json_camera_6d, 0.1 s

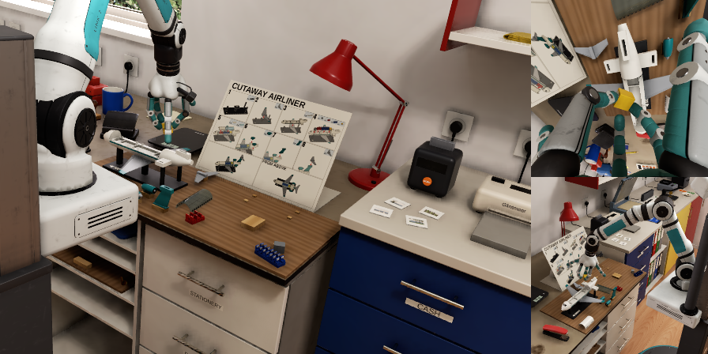R -268 -150 1492, -10 83 55, -98 -18 8, 31, tips 0 -17 146, 112 -36 130, 13 20 150, -17 24 146, -112 -37 129. Base. Camera 661, 13 -91 -39
{"arm": {"position": [-0.268, -0.150, 1.492], "rotation": [-0.166, 0.535, -0.828, -0.981, -0.176, 0.083], "gripper": 0.031, "thumb": [0.000, -0.017, 0.146], "index": [0.112, -0.036, 0.130], "middle": [0.013, 0.020, 0.150], "ring": [-0.017, 0.024, 0.146], "little": [-0.112, -0.037, 0.129]}, "base": [0.000, 0.000, 0.000]}

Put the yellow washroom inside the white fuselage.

{"arm": {"position": [-0.279, -0.142, 1.496], "rotation": [0.035, 0.466, -0.884, -0.991, -0.101, -0.092], "gripper": 0.016, "thumb": [0.000, -0.014, 0.146], "index": [0.113, -0.037, 0.129], "middle": [0.011, 0.016, 0.149], "ring": [-0.018, 0.024, 0.146], "little": [-0.112, -0.037, 0.129]}, "base": [0.000, 0.000, 0.000]}
